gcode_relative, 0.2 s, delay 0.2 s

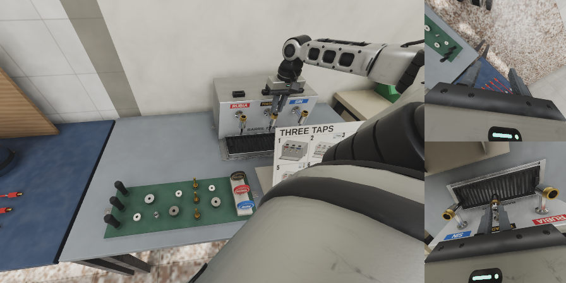R 328 -581 963, 0 0 -100, 57 82 0, 14. L 320 329 1159, 1 0 -100, 0 100 0, 61. Base. Head -42 47. Camera 100 -53 1340, 51 -45 -73, -66 -75 0

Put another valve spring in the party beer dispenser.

T1 G91 G1 X-0.1 Y0.2 Z-0.5 A0.0 B0.0 C0.0 S0.4
